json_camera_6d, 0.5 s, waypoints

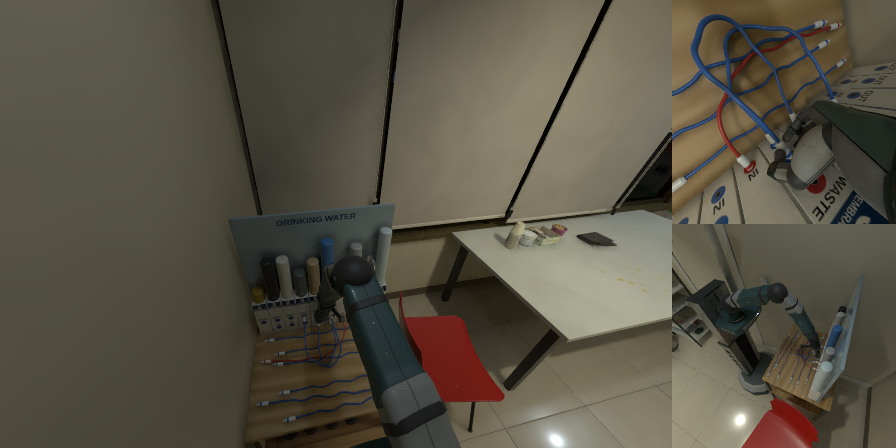R -21 415 1008, 46 37 81, -80 55 21, 8, tips 18 31 106, 18 63 108, 7 44 67. Camera 1775, 0 -84 -54
{"arm": {"position": [-0.021, 0.415, 1.008], "rotation": [0.369, 0.747, -0.552, -0.805, 0.554, 0.212], "gripper": 0.008, "thumb": [0.018, 0.031, 0.106], "index": [0.018, 0.063, 0.108], "middle": [0.007, 0.044, 0.067]}}

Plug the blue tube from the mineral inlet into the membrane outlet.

{"arm": {"position": [-0.017, 0.424, 0.996], "rotation": [0.435, 0.758, -0.486, -0.791, 0.579, 0.196], "gripper": 0.008, "thumb": [0.017, 0.030, 0.107], "index": [0.018, 0.063, 0.108], "middle": [0.006, 0.044, 0.074]}}
